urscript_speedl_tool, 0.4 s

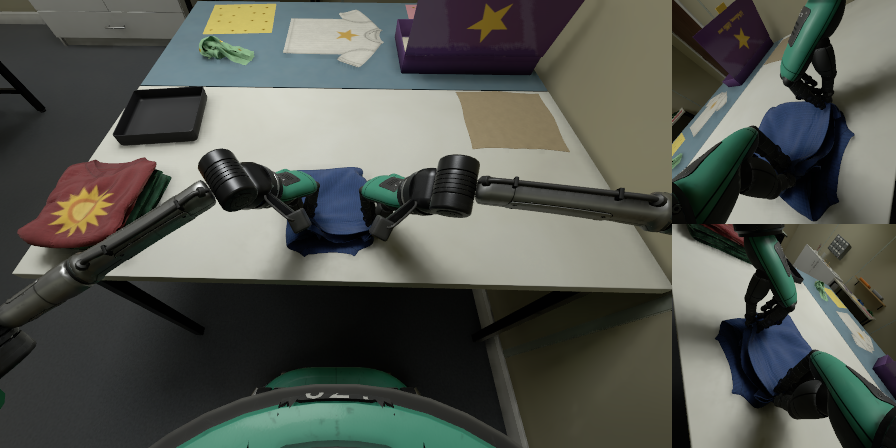R 75 471 306, 0 100 0, -59 0 80, 0, tips 14 41 125, 22 53 126, 3 50 126, -12 47 122, -28 49 109. L -63 472 319, 0 100 0, -60 0 -80, 2, tips 15 -36 126, 22 -53 126, 5 -53 126, -13 -48 122, -28 -49 109. Base. Head 0 51. Camera 1298, 0 84 54, 100 0 0

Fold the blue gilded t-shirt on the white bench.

speedl(in_tool([0.007, -0.009, 0.009, 0.00, 0.00, 0.00]), a=5) # right
rq_move(255) # right
set_thumb([0.000, 0.000, 0.000]) # right
set_index([0.000, 0.000, 0.000]) # right
set_middle([0.000, 0.000, 0.000]) # right
set_ring([0.000, 0.000, 0.000]) # right
set_little([0.000, 0.000, 0.000]) # right
speedl(in_tool([0.004, 0.005, 0.007, 0.00, 0.00, 0.00]), a=5) # left
rq_move(255) # left
set_thumb([0.000, 0.000, 0.000]) # left
set_index([0.000, 0.000, 0.000]) # left
set_middle([0.000, 0.000, 0.000]) # left
set_ring([0.000, 0.000, 0.000]) # left
set_little([0.000, 0.000, 0.000]) # left
set_base([0.000, 0.000, 0.000])
set_head([0.00, 0.00])
